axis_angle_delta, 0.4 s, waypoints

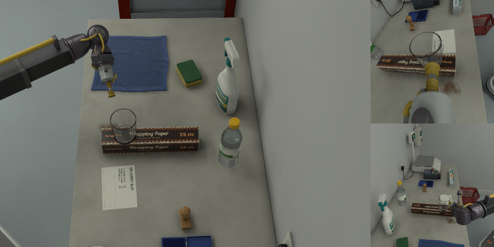R 390 650 173, 78 -46 -42, -51 -86 0, 40. Camera 1195 53 1457, -37 43 -82, 74 67 3

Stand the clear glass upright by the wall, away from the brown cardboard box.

position: -0.2 -1.0 -3.8; rotation: -0.30 -0.75 0.59 29.3
